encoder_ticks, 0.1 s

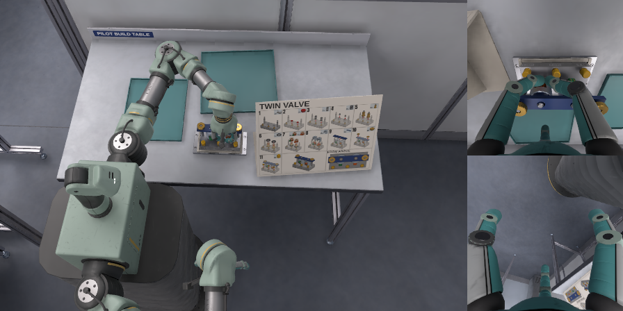R joints 106 37 -77 126 -110 124 139, 355 -140 186, 0 0 -100, 0 100 0, 142, tips 0 -82 147, 71 41 147, -71 41 147. L joints 95 80 -84 132 -124 121 -139, 327 375 89, 0 0 -100, -86 -51 0, 70, tips 0 8 147, 8 -5 147, -97 -56 127. Torso joints 330. Base. Camera 431 -375 1436, -5 45 -89, 100 6 -2
3249,2470,1169,3484,795,3463,3631,142,0,-82,147,71,41,147,-71,41,147,3126,2963,1097,3548,641,3422,466,70,0,8,147,8,-5,147,-97,-56,127,330,0,0,2048

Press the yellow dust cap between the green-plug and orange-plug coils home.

3248,2470,1168,3482,794,3462,3629,142,0,-82,147,71,41,147,-71,41,147,3115,3001,1097,3589,647,3409,476,70,0,8,147,7,-4,147,-98,-56,127,330,0,0,2048
